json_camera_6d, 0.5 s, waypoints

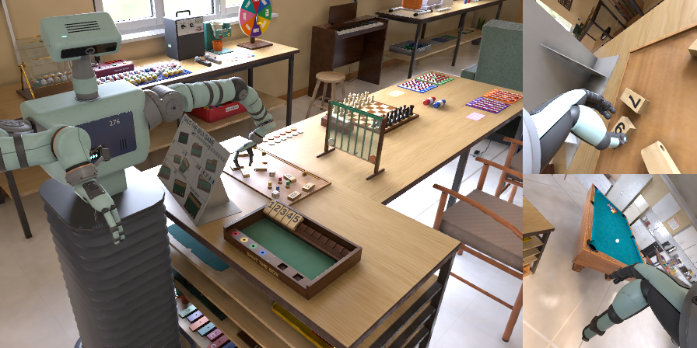R -337 120 971, -1 87 50, 69 37 -63, 81, tips 13 -10 103, 20 89 104, 5 90 105. L -74 -41 1930, 4 94 34, 97 -11 20, 36, tips 13 -15 104, 20 -65 106, 6 -64 105. Base. Camera 973, 1 -87 -50
{"right": {"position": [-0.337, 0.120, 0.971], "rotation": [0.727, -0.335, 0.599, 0.686, 0.370, -0.626], "gripper": 0.081, "thumb": [0.013, -0.010, 0.103], "index": [0.020, 0.089, 0.104], "middle": [0.005, 0.090, 0.105]}, "left": {"position": [-0.074, -0.041, 1.930], "rotation": [-0.230, -0.325, 0.917, 0.972, -0.111, 0.205], "gripper": 0.036, "thumb": [0.013, -0.015, 0.104], "index": [0.020, -0.065, 0.106], "middle": [0.006, -0.064, 0.105]}, "base": [0.000, 0.000, 0.000]}

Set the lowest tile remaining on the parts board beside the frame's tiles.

{"right": {"position": [-0.337, 0.121, 0.970], "rotation": [0.727, -0.336, 0.599, 0.686, 0.370, -0.626], "gripper": 0.081, "thumb": [0.013, -0.010, 0.103], "index": [0.020, 0.089, 0.104], "middle": [0.005, 0.090, 0.105]}, "left": {"position": [-0.075, -0.019, 1.940], "rotation": [-0.230, -0.329, 0.916, 0.973, -0.111, 0.204], "gripper": 0.036, "thumb": [0.013, -0.015, 0.104], "index": [0.020, -0.065, 0.106], "middle": [0.006, -0.064, 0.105]}, "base": [0.000, 0.000, 0.000]}
